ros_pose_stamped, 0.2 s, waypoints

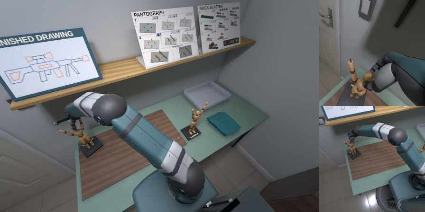R 642 425 304, -10 29 -95, 98 19 -4, 16, tips 15 24 124, 16 64 126, 6 45 62. Base. Head -28 47. Camera 11 136 947, 61 -32 -73, -46 -89 0
pose: {position: {x: 0.6423, y: 0.4248, z: 0.3038}, orientation: {x: -0.632, y: -0.760, z: -0.080, w: 0.130}}
gripper: {position: 0.0157}
thumb: {thumb_x: 0.0154, thumb_y: 0.0237, thumb_z: 0.1243}
index: {index_x: 0.0157, index_y: 0.0641, index_z: 0.1261}
middle: {middle_x: 0.0062, middle_y: 0.0447, middle_z: 0.0623}
base: {forward: 0.0000, left: 0.0000, turn_left: 0.000}
head: {pan: -0.481, tilt: 0.818}

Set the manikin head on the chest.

pose: {position: {x: 0.6424, y: 0.4249, z: 0.3006}, orientation: {x: -0.632, y: -0.760, z: -0.080, w: 0.130}}
gripper: {position: 0.0004}
thumb: {thumb_x: 0.0172, thumb_y: 0.0357, thumb_z: 0.1223}
index: {index_x: 0.0173, index_y: 0.0519, index_z: 0.1228}
middle: {middle_x: 0.0062, middle_y: 0.0447, middle_z: 0.0622}
